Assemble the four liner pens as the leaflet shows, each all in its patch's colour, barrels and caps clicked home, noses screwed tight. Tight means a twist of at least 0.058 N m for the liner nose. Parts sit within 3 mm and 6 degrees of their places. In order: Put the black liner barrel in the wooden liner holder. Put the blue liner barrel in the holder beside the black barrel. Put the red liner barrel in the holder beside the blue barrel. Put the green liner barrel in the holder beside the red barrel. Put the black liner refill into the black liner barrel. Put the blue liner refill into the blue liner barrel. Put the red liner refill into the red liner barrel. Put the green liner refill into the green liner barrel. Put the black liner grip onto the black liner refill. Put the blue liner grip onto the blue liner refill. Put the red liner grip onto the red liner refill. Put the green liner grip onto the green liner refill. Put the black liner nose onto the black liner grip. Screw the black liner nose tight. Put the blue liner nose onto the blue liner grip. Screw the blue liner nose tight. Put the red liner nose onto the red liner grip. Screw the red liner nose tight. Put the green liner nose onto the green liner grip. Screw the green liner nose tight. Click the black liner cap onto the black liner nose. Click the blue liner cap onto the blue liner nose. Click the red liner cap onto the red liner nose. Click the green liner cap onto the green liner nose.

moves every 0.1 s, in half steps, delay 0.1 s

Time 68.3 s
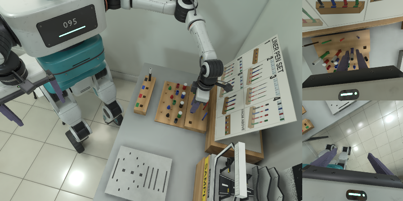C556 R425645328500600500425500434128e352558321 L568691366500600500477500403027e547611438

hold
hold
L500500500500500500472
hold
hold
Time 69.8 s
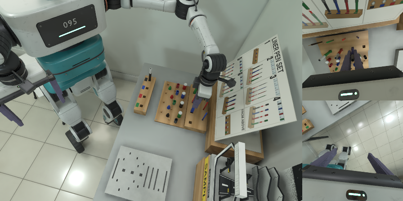C556 R424645328500600500425500434128e352558321 L567682367500600500477500403011e547608439

L427484549e504482561
L416498558
L412502558
L410504557
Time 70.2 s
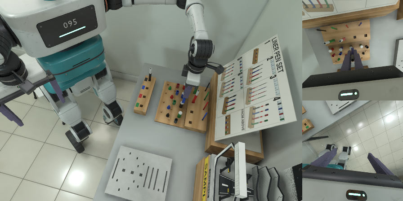C556 R424645328500600500425500434128e352559321 L553677376501600500477500403011e548604452

L412506558
L412506558
L410508557
L412512546
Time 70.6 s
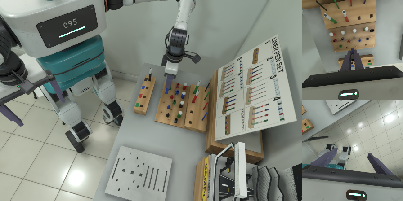C556 R425645328500600500425500434128e352559321 L534677389501600499477500403011e547605463

L417516535
L431518523501500503500e500498496
L448514515
L472508506
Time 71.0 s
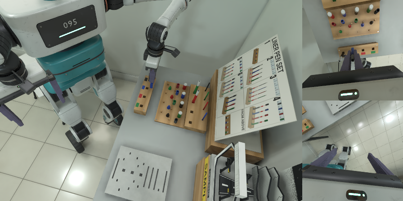C556 R424645328500600500425500434128e352559321 L516680398501600500477500403011e547606466

hold
hold
hold
L500508500
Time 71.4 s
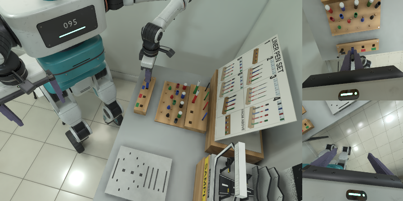C556 R425645328500600500425500434128e352559321 L513682398500600500477500403011e547606465

L500516500
L500516500
L500510500
L500506500
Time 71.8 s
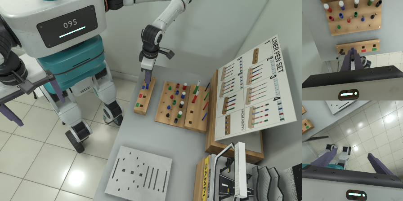C556 R425645328500600500425500434128e352559321 L513684398500600500477500403011e547607465

hold
L500500500
hold
L500502500
L500510500
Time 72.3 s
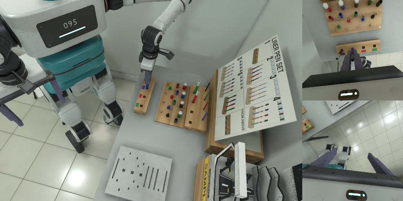C556 R424645328500600500425500434128e352559321 L513685398500600500477500403011e547607465

L500518500
L500520500
L500520500
L500520500
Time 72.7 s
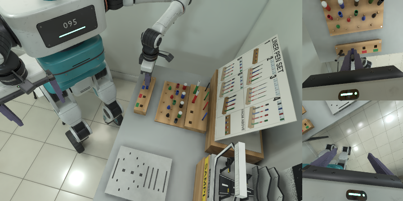C556 R424645328500600500425500434128e352559321 L513688399500600500477500403011e547609464

L500518500
L500522500
L500522500
L500516500
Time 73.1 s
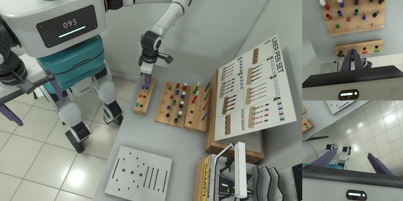C556 R424645328500600500425500434128e352559321 L513691399500600500477500403011e547610464

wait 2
L500506500500500500516
L500502500
hold
L500500500
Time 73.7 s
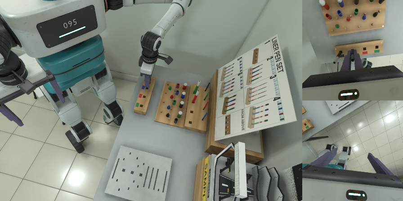C556 R424645328500600500425500434128e352559321 L513691399500600500477500403018e547610464

hold
hold
hold
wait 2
L519500496
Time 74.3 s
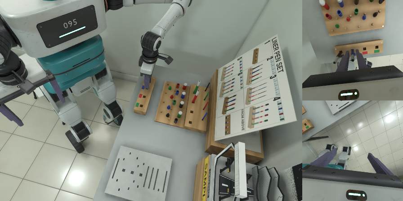C556 R425645328500600500425500434128e352559321 L513691399500600500477500403027e547610464

L542498489
L566498482
L582498478
L590498474
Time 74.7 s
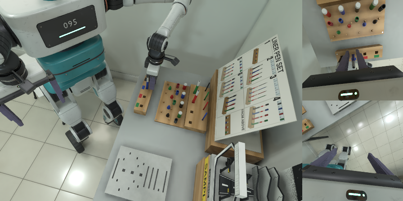C556 R424645328500600500425500434128e352559321 L521691396500600500477500403027e547610465

L592498470e502492489
L592498470
L591498472
L588500473
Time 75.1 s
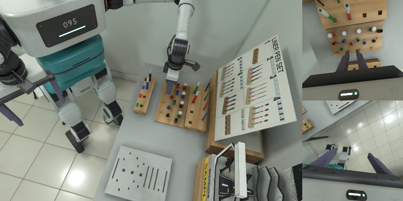C556 R425645328500600500425500434128e352558321 L542690390500600500477500403027e547609463

L588500473
L584502475
L578504478
L562504484
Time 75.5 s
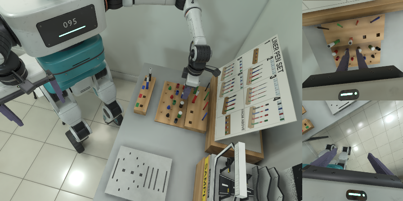C556 R424645328500600500425500434128e352558321 L561690384499600500477500403027e548610456

L544504490
L525502494
hold
hold
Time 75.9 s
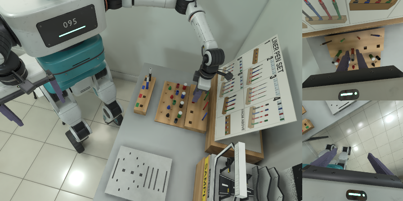C556 R425645328500600500425500434128e352558321 L571691381500600500477500403027e548611452

hold
L500500500500500500472
hold
hold
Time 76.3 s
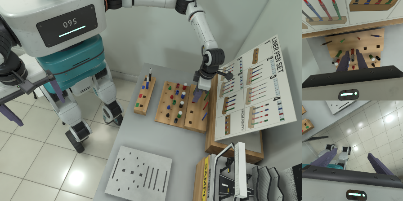C556 R424645328500600500425500434128e352558321 L571691381500600500477500403027e548611452

hold
hold
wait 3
L500478500
L498454499
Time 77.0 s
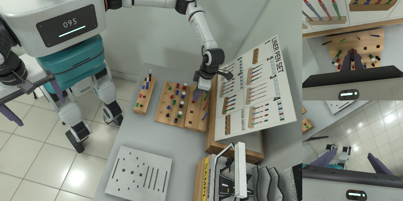C556 R424645328500600500425500434128e352558321 L571691381500600500477500403011e548611452

L493440500e499468506
L480438502e499472509
L448456500e498484518
L416482502e498488518
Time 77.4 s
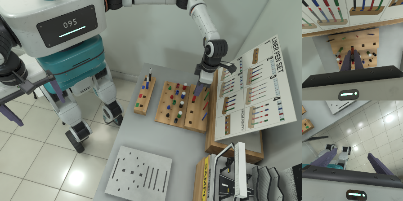C556 R425645328500600500425500434128e352558321 L569679381500600500477500403011e548605453

L402498502
L398502500
L396504501
L396504501
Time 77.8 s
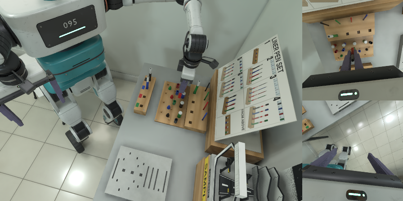C556 R424645328500600500425500434128e352559321 L549677382501600500477500403011e548604457

L397506502
L400506501
L404510506
L411516510
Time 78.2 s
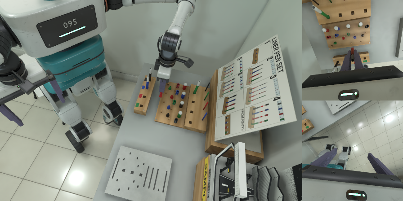C556 R425645328500600500425500434128e352559321 L526678382501600500477500403011e548604454

L430518513
L451514510
L473508505
L492502502
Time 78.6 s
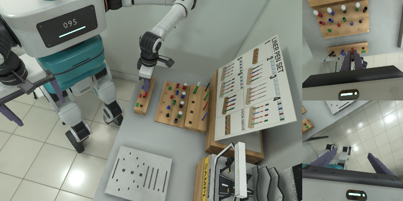C556 R424645328500600500425500434128e352559321 L510681385501600500477500403011e548605449

Le501494503
hold
hold
L502510501
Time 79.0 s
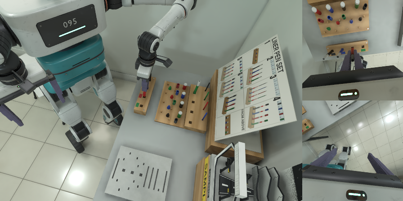C556 R425645328500600500425500434128e352558321 L509681385500600500477500403011e548605449

L502516501
L500516500
L500512500
hold
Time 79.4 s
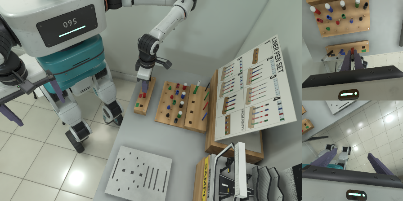C556 R424645328500600500425500434128e352558321 L509684385500600500477500403011e548606448

hold
hold
L500510500
L500520500
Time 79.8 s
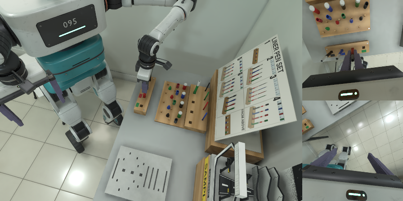C556 R424645328500600500425500434128e352558321 L509685385500600500477500403011e548606448

L500522500
L500520500
L501518498
L500518500
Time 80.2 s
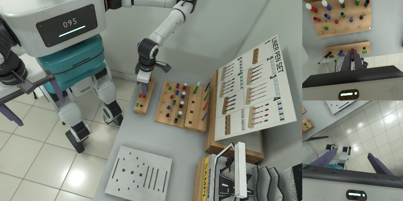C556 R424645328500600500425500434128e352558321 L509689385500600500477500403011e548608448

L500522500
L500524500
L500518500
hold
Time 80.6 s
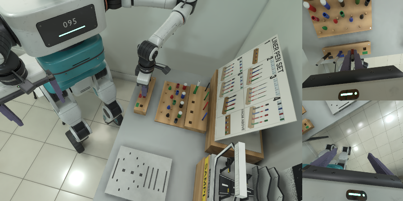C556 R424645328500600500425500434128e352558321 L509691385500600500477500403011e548609447

hold
L500506500500500500516
L500502500
hold
L500500500
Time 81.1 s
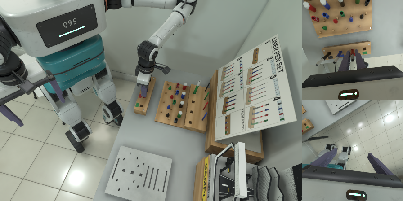C556 R424645328500600500425500434128e352558321 L509691385500600500477500403027e548609447

hold
hold
hold
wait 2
L525500494
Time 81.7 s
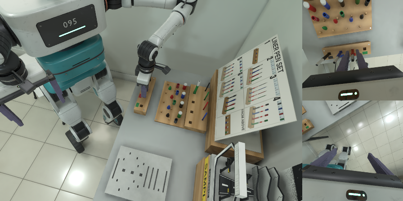C556 R425645328500600500425500434128e352558321 L509691385500600500477500403027e548609447

L550498491
L575498497
L592498508
L598496524e497494554
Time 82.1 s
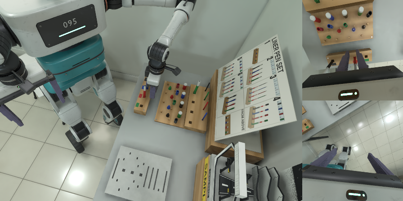C556 R424645328500600500425500434128e352558321 L522691384500600500477500403027e548609452

L598496536e494494558
L598498540e493496557
L597500542e491498551
L596498539e493500538
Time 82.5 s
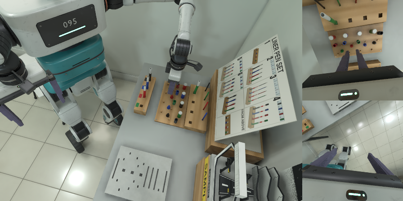C556 R424645328500600500425500434128e352558321 L544690392500600500477500403027e547608464

L596498534e494500525
L594502519
L588504503
L571506492
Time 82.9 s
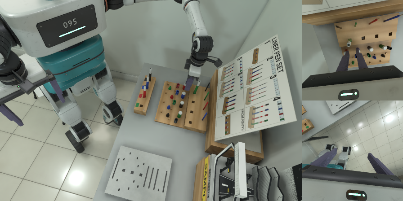C556 R424645328500600500425500434128e352559321 L565690397499600500477500403027e546609469

L552504488
L529502492
hold
hold
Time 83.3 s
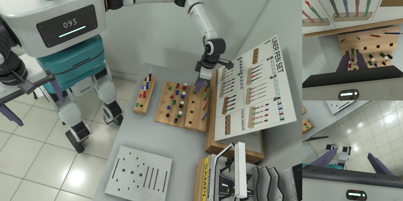C556 R425645328500600500425500434128e352558321 L575691396500600500477500403027e547609464

hold
L500500500500500500472
hold
hold
hold
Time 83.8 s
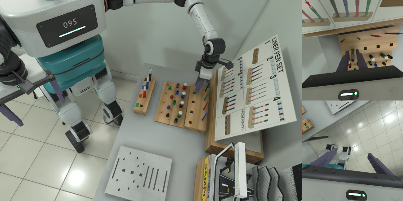C556 R425645328500600500425500434128e352558321 L575691396500600500477500403027e547609464

hold
hold
hold
hold
L498478499
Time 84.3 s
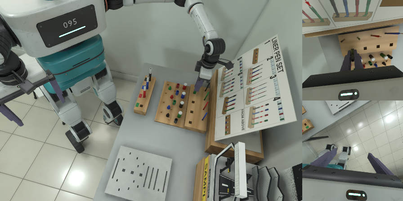C556 R424645328500600500425500434128e352558321 L575691396500600500477500403011e547609464

L498456499
L492440497
L482436491
L454456476
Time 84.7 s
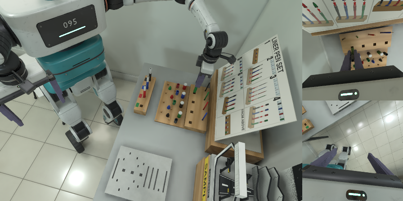C556 R425645328500600500425500434128e352558321 L574681395500600500477500403011e547607465

L425482462e501486487
L410496455e503490476
L406500455e504494472
L407504456e503494464
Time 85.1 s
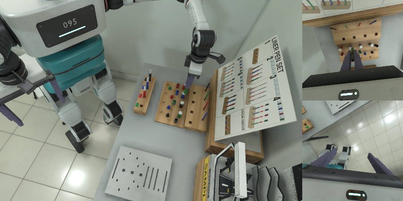C556 R424645328500600500425500434128e352558321 L557677387501600500477501403011e547604462

L408504454
L407504453
L406504455
L407502456
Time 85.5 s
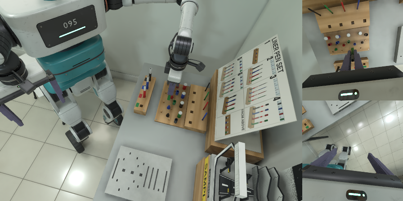C556 R424645328500600500425500434128e352559321 L536677377501600500477501403011e548603452

L408504459
L410510474
L414516491e493498458
L431516501
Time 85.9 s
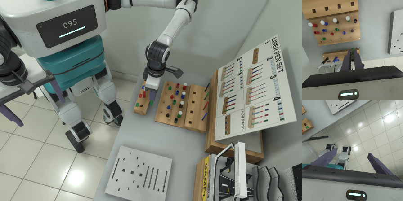C556 R424645328500600500425500434128e352559321 L515679370501600501477501403011e547603439

L451512507
L474508507
hold
L500500500
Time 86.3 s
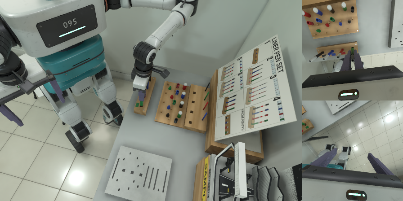C556 R424645328500600500425500434128e352558321 L506681371500600500477500403011e546603434

hold
L500502500
L500508500
L500516500
L500516500
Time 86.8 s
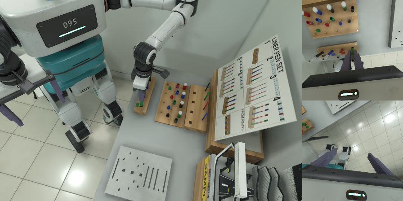C556 R424645328500600500425500434128e352558321 L506682371500600500477500403011e546604434

L502512501
hold
hold
hold
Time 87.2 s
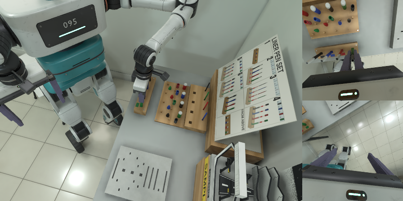C556 R424645328500600500425500434128e352558321 L506685371500600500477500403011e546605434

L501510498
L501520498
L500522500498500499500
L500520500
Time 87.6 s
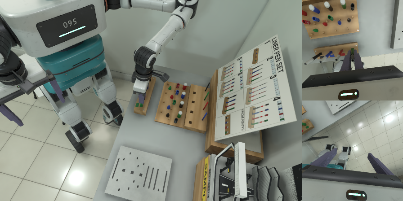C556 R424645328500600500425500434128e352558321 L506687371500600500477500403011e546606434

L501520498
L501520498
L501522498
L500522500
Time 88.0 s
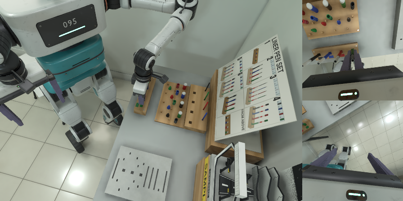C556 R424645328500600500425500434128e352558321 L506690371500600500477500403011e546607433

L500518500
hold
hold
L501506498500500500516
L501502498
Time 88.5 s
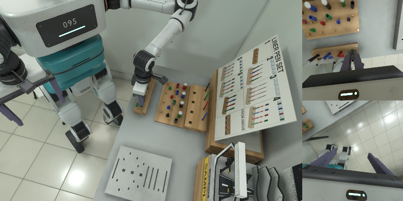C556 R424645328500600500425500434128e352558321 L506691371500600500477500403011e546608433

hold
hold
L499500502
hold
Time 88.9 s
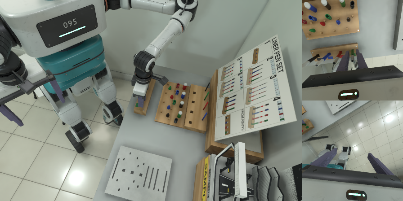C556 R425645328500600500425500434128e352558321 L506691371500600500477500403027e546608433

hold
hold
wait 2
L525500494500500500496
L550498491
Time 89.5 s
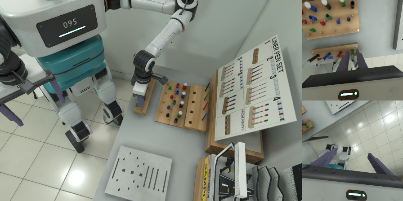C556 R424645328500600500425500434128e352558321 L507691371500600500477500403027e546608433

L574494502
L589492516
L595490533e508488566
L592488548
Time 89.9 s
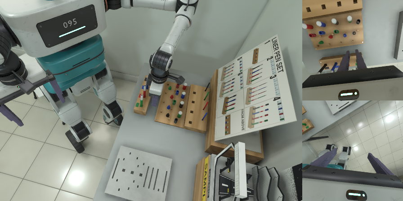C556 R425645328500600500425500434128e352558321 L524690373500600500477500403023e548608441

L592486553
L591488555
L589488554
L589488554
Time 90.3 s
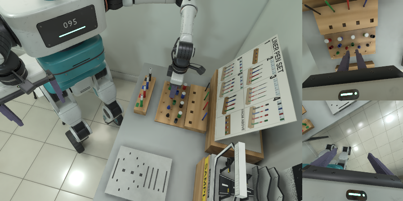C556 R425645328500600500425500434128e352559321 L545687385500600500477500403023e548607457

L589488554
L589488554
L590488552e493492531
L592490546
